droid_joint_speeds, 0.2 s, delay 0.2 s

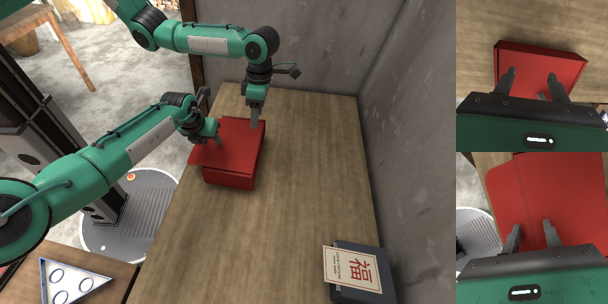R joints 37 27 -81 94 32 -55 -5, 492 -19 90, 26 32 -91, 95 -25 19, 41. L joints 32 -4 -28 68 17 -95 18, 630 13 164, 1 -12 -99, -18 -98 12, 60. Torso joints 903. Base. Camera 597 -500 633, -7 62 -78, 100 7 -3

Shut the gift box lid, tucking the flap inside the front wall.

[0.09, -0.05, 0.05, -0.23, 0.52, -0.02, -0.31, 0.64, -0.01, 0.02, -0.04, -0.04, -0.05, -0.02, 0.01, 0.46, 0.000, 0.000, 0.000, 0.00]
